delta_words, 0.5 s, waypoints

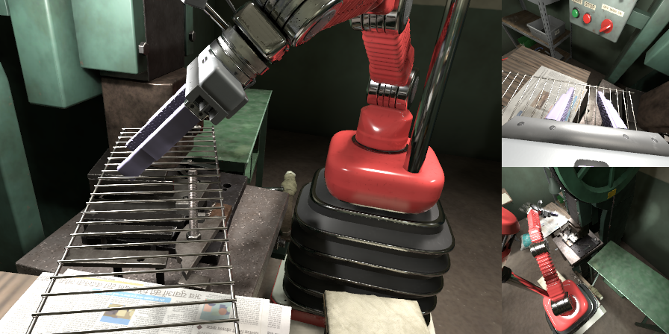R -139 206 437, -70 71 -7, -14 -4 99, 57. Camera 482, 2 44 90, 100 -5 0

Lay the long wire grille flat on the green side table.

R right 134 down 18 away 51 tipnear 1 cw 5 tipright 1 close 10
